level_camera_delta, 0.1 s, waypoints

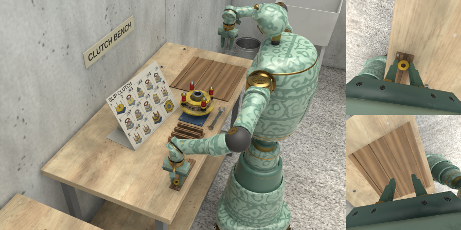R 317 1057 1946, 0 100 0, 81 0 -58, 43. L 9 1248 1064, 0 100 0, -91 0 41, 29. Base. Camera 1273, 0 63 78, 100 1 0

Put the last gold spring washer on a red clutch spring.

R501499500500500500500 L500440530500499501471 B500500500
